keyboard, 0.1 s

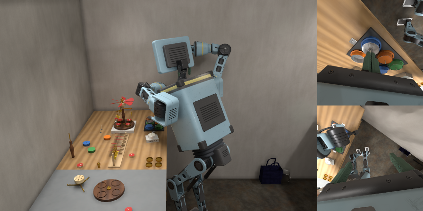R 197 592 2110, 0 100 0, 74 0 68, 110. L -12 911 2056, -33 93 -17, 46 0 -89, 1. Base. Camera 1779, -1 38 93, 100 3 0

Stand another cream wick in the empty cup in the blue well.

L> f5 w1 x1
